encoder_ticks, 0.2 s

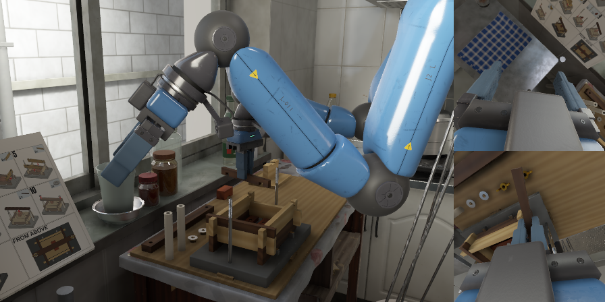R joints -16 18 92 0 -110 35, 515 -81 162, 0 0 -100, -33 -95 0, 11. L joints 31 8 131 -1 -99 0, 476 466 334, 55 34 -76, 53 -85 0, 94. Torso joints 800. Base. Camera 97 915 496, 42 -88 -24, -90 -43 1
1863,2248,3094,2051,798,2451,11,2401,2136,3539,2040,927,2050,94,800,0,0,2048

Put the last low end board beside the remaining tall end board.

1820,2191,3168,2055,783,2403,0,2401,2136,3539,2039,926,2049,94,800,0,0,2048
